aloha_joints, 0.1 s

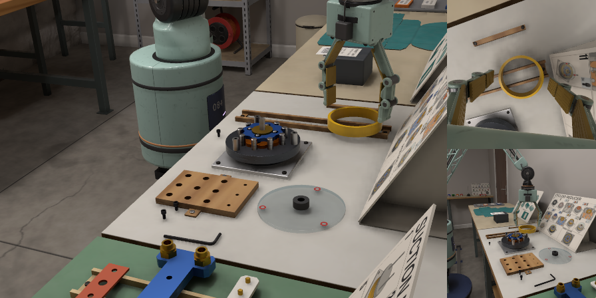R joints 28 32 110 -1 38 -93, 651 -338 880, 0 0 -100, 91 -42 0, 140. Torso joints 11. Base. Camera 934 -1622 1413, -39 81 -43, 91 41 -6
[0.496, 0.565, 1.922, -0.009, 0.655, -1.624, 0.80, 0.011, 0.000, 0.000, 0.000]

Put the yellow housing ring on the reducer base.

[0.500, 0.567, 1.927, 0.000, 0.647, -1.634, 0.80, 0.011, 0.000, 0.000, 0.000]
